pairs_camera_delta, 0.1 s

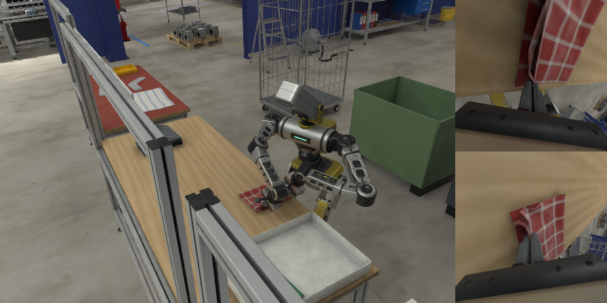R 187 260 1783, -22 36 91, -45 -86 24, 3. L 314 211 1849, -19 53 83, -45 -80 41, 2. Base. Camera 1977, -6 -86 -51

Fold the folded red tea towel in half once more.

R: position x=+0 y=+5 z=+2 rotation rx=+0.0 ry=-0.1 rz=+0.0 grip=-3 | L: position x=+1 y=+5 z=+1 rotation rx=+0.3 ry=+0.2 rz=-0.4 grip=+3 | base forward=+0 left=+0 turn_left=+0.0
